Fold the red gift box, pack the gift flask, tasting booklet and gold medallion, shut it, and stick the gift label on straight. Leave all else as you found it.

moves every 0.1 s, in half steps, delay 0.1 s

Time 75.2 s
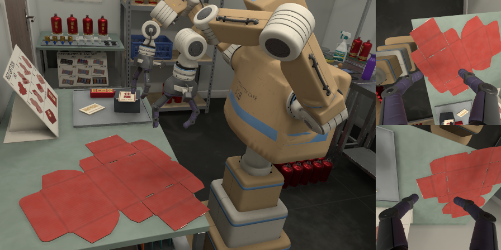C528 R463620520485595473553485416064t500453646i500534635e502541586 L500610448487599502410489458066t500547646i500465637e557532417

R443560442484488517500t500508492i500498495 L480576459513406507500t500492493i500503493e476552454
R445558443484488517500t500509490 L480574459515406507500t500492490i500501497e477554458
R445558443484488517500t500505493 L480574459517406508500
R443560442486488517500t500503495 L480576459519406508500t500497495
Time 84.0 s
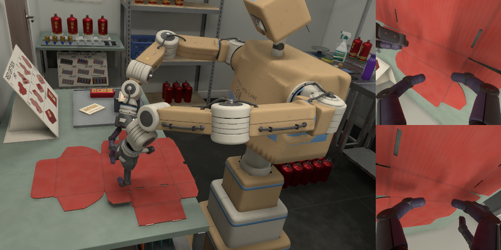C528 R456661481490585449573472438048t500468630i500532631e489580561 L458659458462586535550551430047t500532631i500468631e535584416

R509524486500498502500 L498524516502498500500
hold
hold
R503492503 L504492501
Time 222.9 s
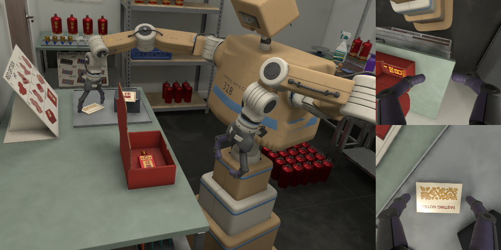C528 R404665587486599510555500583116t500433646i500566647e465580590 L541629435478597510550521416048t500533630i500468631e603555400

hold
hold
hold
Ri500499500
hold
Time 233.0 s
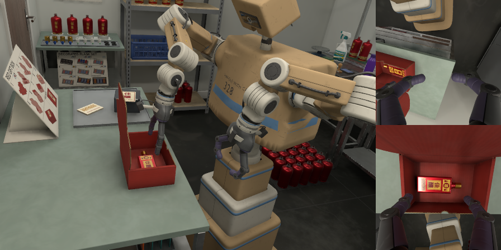C528 R486640481483598495471500596120t500431647i500567648e496550536 L541629435478597511550521416048t500533630i500468631e602555400

hold
Rt500498500
Rt500499500
R501472504493506496500t500512500i500488500
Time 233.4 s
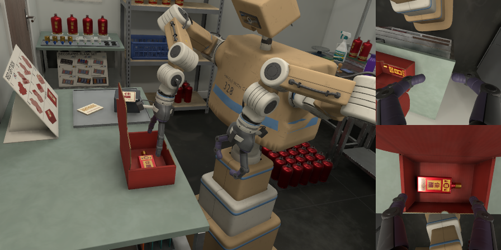C528 R486640481483598495471500596126t500425646i500574647e496550536 L541629435478597511550521416048t500533630i500468631e602555400

R499428504480516489500
R499394506471524485500t500510499i500490499
R500386508467526482500t500507499i500490499
R501386506467526482500t500506500i500489500
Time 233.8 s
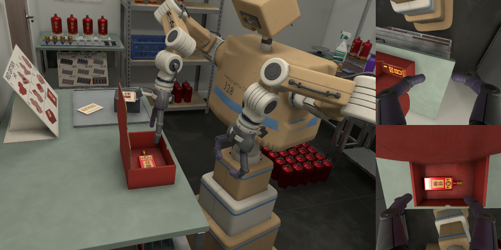C528 R486624481489598481484517597106t500438646i500561647e489542550 L541629435478597511550521416048t500533630i500468631e602555400

R499388504469526483500t500506500i500488500
R495392511469528481500t500506500i500495500
R486400526469532481500t500507500i500495500
R469424548475534482500i500499500
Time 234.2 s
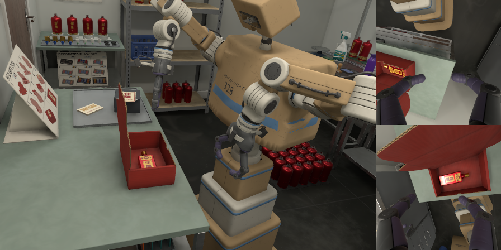C528 R486601482495591460508541591086t500446646i500550647e484537568 L541629435478597511550521416048t500533630i500468631e602555400

R449460571485534484500i500487500e476506591
R436484586491536486500i500499500
R432494592492536488500t500502500i500501500
R432498593494534488500
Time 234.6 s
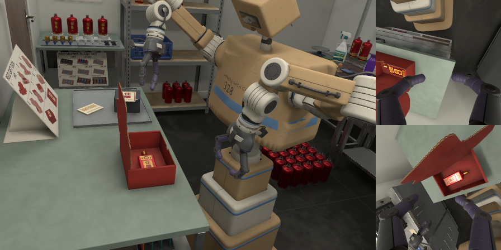C528 R474593497492587451535549580077t500450646i500544647e479540588 L541629435478597511550521416048t500533630i500468631e602555400

R434498594494534488500
R432498593494534488500
R432498592494532490500
R435498590495532493500e513516569
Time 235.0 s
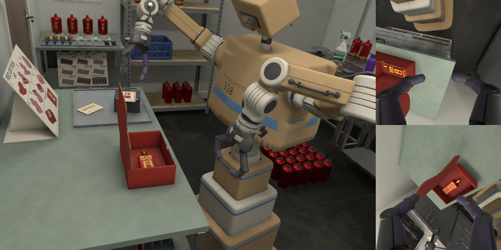C528 R460593516487585448558549566078t500452646i500547647e478547606 L541629435478597511550521416048t500533630i500468631e602555400

R435498590497532495500e521510564
R437496588497532497500e518514555
R435498590495532497500e519514551
R432498592495532497500e517516545
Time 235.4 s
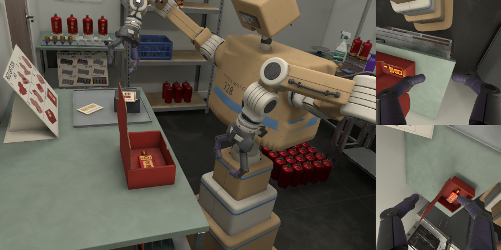C528 R445593536479583449573548548078t500452646i500547647e483550620 L541629435478597511550521416048t500533630i500468631e602555400

R433496590496532499500e513518536
R435496590496534499500
R435496590497534497500
R433498590497534497500
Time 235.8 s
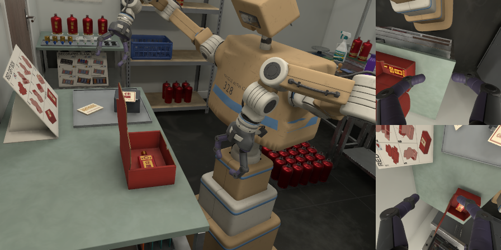C528 R431593555469582451583548528078t500452646i500547647e486554627 L541629435478597511550521416048t500533630i500468631e602555400

R436496586496534499500
R433494590496536499500
R433494590497538497500
R436508584497538495500e496492491
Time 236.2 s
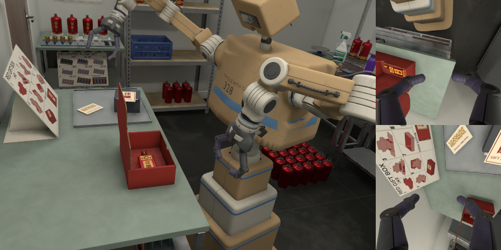C528 R416593575460581457589546505078t500452646i500547647e486556629 L541629435478597510550521416048t500533630i500468631e602555400

R445526574498538491500
R460552552502538484500
R478582524503534476500
R493602505502530474500
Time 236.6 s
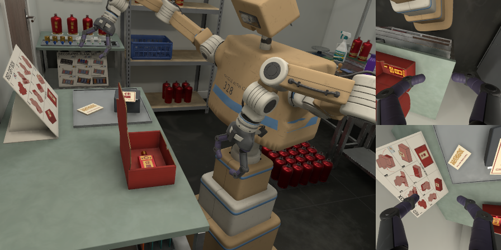C528 R406602589459585466591536480078t500452646i500547647e483557625 L541629435478597510550521416048t500533630i500468631e602555400

R498608498502528472500
R502608498502526472500
R503610497500526471500
R500610498500528471500
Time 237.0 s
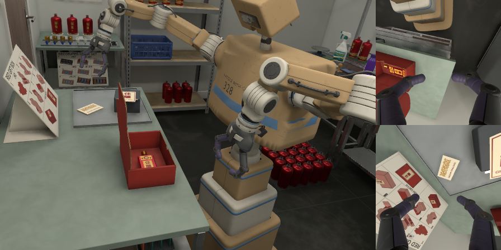C528 R405626589472593474591517462078t500452646i500547647e476564618 L541629435478597510550520416048t500533630i500468631e602555400

R500608500500528471500
R502580498501520478500
R504538499
hold
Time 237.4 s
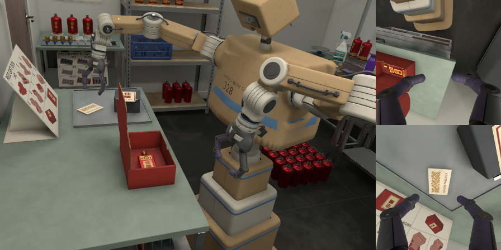C528 R405646589486597478585500447078t500452646i500547647e469571607 L541629435478597510550520416048t500533630i500468631e602555400

hold
hold
hold
hold
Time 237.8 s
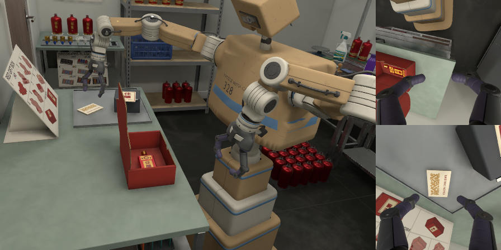C528 R405646589486597478585500447078t500452646i500547647e470571607 L541629435478597510550521416048t500533630i500468631e602555400

R505494497 L502500498
hold
hold
hold
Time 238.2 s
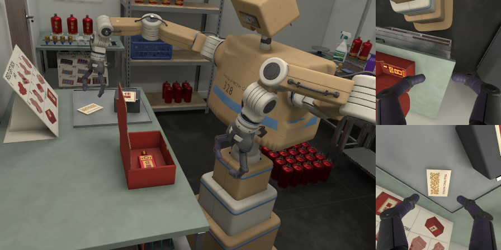C528 R405646589486597478585500447078t500452646i500547647e470571607 L541629435478597510550521416048t500533630i500468631e602555400

R501530494
R496562489
R494574488
R494566490
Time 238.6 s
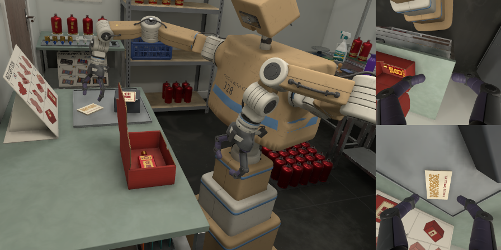C528 R404655587486597478585500447078t500452646i500547647e468577605 L541629435478597510550521416048t500533630i500468631e602555400

R499554494
R502538498
R504518501
hold
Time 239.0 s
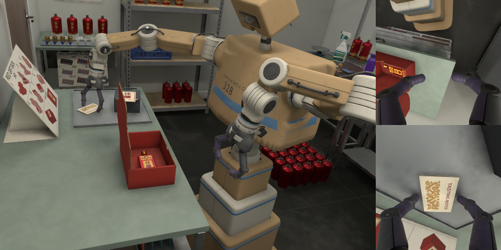C528 R403665586486596478585500447079t500452646i500547646e467582603 L541629435478597510550521416048t500533630i500468631e602555400

Rt500501500
hold
L502498500
Rt500502500
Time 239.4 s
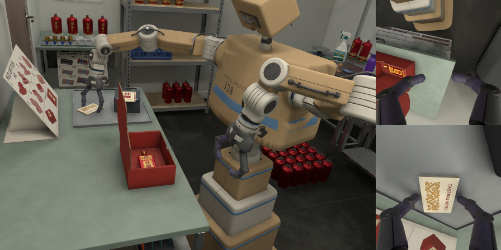C528 R403665586486596478585500447079t500452646i500547646e467582603 L541629435478597510550521416048t500533630i500468631e602555400

hold
L502496502
Ri500500501
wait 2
Rt500509494i500487488
R502506498t500512489
R502506498t500512488i500486486
R502500498t500511494i500499502
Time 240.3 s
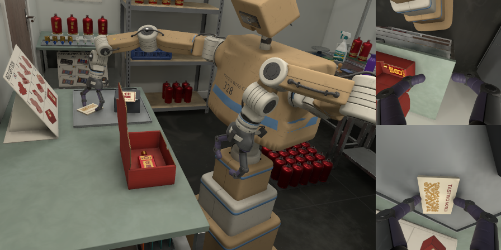C528 R403667586486597478585500447060t500460637i500536635e467583603 L541629435478597510550520416048t500533630i500468631e602555400

Rt500507503i500495504
Rt500502507
Rt500503501i500491498
Rt500504498i500490496
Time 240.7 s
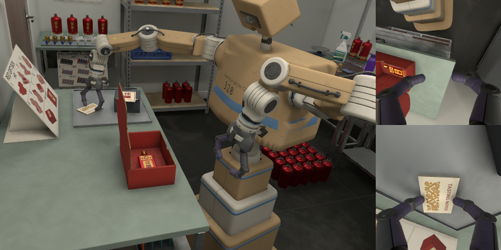C528 R403666586485597479584501446055t500464639i500536639e467582603 L541629435477597510550521416048t500533630i500468631e602555400

Rt500506498i500489496
R504504499498500498500i500488497
Rt500507499i500487497
Rt500508498i500485496
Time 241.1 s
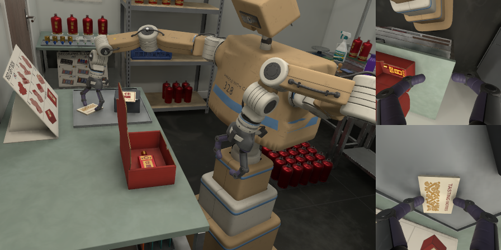C528 R403666586485597478584501446056t500464637i500536637e467583602 L541629435478597511550521416048t500533630i500468631e602555400

hold
Rt500510498i500483495
hold
R504500499t500511497i500481494
R504496499
R504494499
R506490499
R506486499
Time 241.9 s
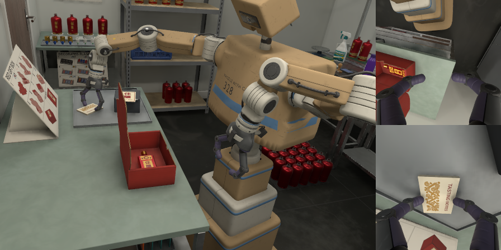C528 R403666586486597478584500446056t500463638i500536637e467582602 L541629435478597510550520416048t500533630i500468631e602555400

R506482501
R506482501 L504498499
R504482499
hold
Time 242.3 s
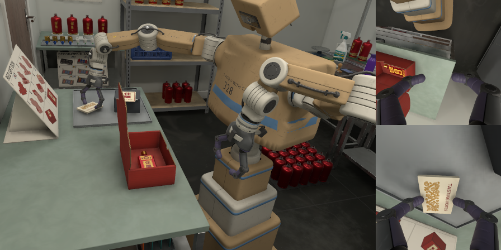C528 R403663586486597478584500447056t500463638i500536637e467581603 L541629435478597510550521416048t500533630i500468631e602555400

hold
hold
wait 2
R506496501
hold
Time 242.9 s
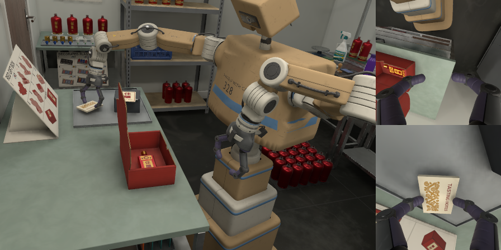C528 R403662586486597478584500446056t500463638i500536637e467580603 L541629435478597510550521416048t500533630i500468631e602555400

hold
R506496499
hold
R504488501500500502500
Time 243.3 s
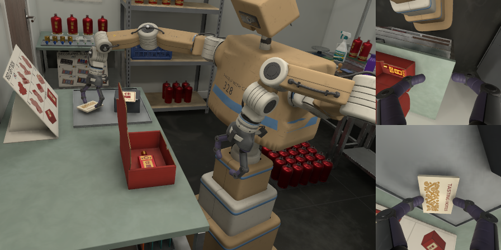C528 R403662586486597478584500447056t500463638i500536637e467580603 L541629435478597510550521416048t500533630i500468631e602555400

R506452501495496511500
R508410500491494523500
R508388502489492530500t500513496i500482495
R508386502489490530500
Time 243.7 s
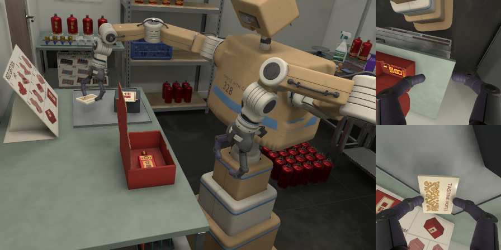C528 R403647586473592473586510449056t500463638i500536637e474574620 L541629435478597510550521416048t500533630i500468631e603555400

R506386499489490530500e543480565
R505388497488490528500e541486554
R504388499488490528500
R506386501489490530500
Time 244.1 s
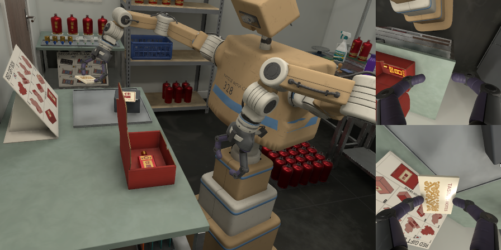C528 R403623586456582463585525454056t500463638i500536637e484572632 L541629435478597511550521416048t500533630i500468631e602555400

R506386501489490530500
R507390497488490528500
R516396485486488526500
R527410469485486519500
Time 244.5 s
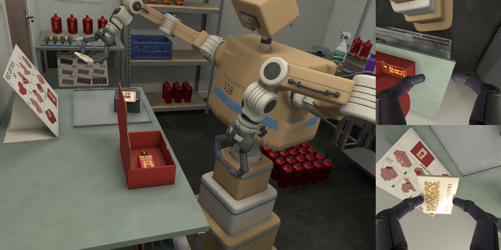C528 R405598584443566452581540458056t500463638i500536637e489573638 L541629435478597510550521416048t500533630i500468631e602555400

R547442445484484507500
R562472424484482497500
R570494417486480489500
R572498414487478487500
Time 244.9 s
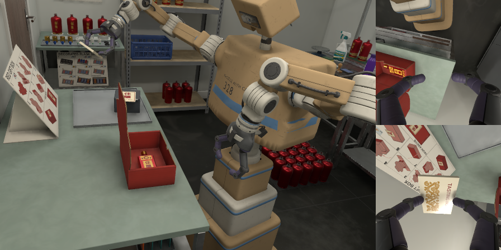C528 R416592571449561440586535464056t500463638i500536637e490573640 L541629435478597510550520416048t500533630i500468631e602555400

R573498412487480485500
R571498411487480485500
R572500414489480485500e492484488
R573500412489480485500
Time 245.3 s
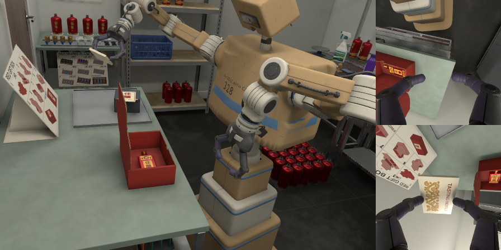C528 R430593552464560429593524474056t500463638i500536637e489572638 L541629435478597510550520416048t500533630i500468631e602555400

R573498412491480486500
R573500412493482484500
R573498412493482484500
R573500410493482484500
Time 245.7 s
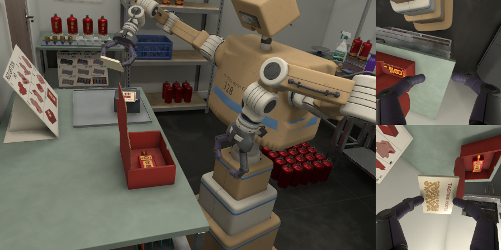C528 R445592533480559422598513485056t500463638i500536637e485568633 L541629435478597510550520416048t500533630i500468631e602555400

R571500413495484487500
R571500413497484487500
R573498410497484487500e470470442
R573498412498484489500e471470436
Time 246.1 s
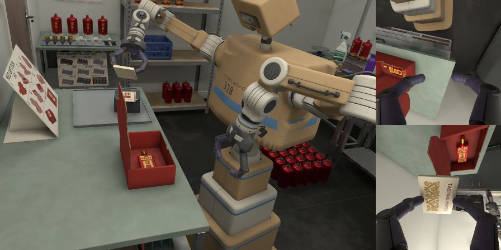C528 R460593514495558419600503496056t500463638i500536637e479563623 L541629435478597510550520416048t500533630i500468631e602555400

R571498413497484493500e474472433
R571500413497484493500
R570498415499486494500
R570500415501486496500
